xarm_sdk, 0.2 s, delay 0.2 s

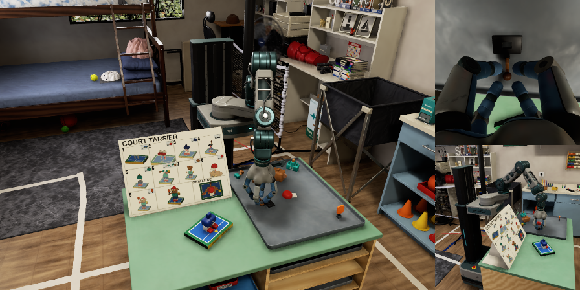R 553 -26 51, 0 0 -100, 78 -62 0, 30, tips 0 -25 158, 25 0 158, 0 24 158, -24 0 158. Base. Camera 1481 -499 839, -84 27 -47, 31 95 0
arm.set_servo_cartesian([552.6, -25.9, 50.6, -179.9, 0.0, 51.5])
arm.set_gripper_position(159)
arm.move_thumb(0.0, -24.6, 157.8)
arm.move_index(24.7, 0.0, 157.7)
arm.move_middle(0.0, 24.4, 157.8)
arm.move_ring(-24.5, 0.0, 157.8)
base.move(0.0, 0.0, 0.0)

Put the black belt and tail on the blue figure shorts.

arm.set_servo_cartesian([552.2, -25.7, 47.3, -180.0, 0.0, 51.5])
arm.set_gripper_position(97)
arm.move_thumb(0.0, -18.6, 157.8)
arm.move_index(19.6, 0.0, 157.7)
arm.move_middle(0.0, 18.4, 157.7)
arm.move_ring(-18.5, 0.0, 157.8)
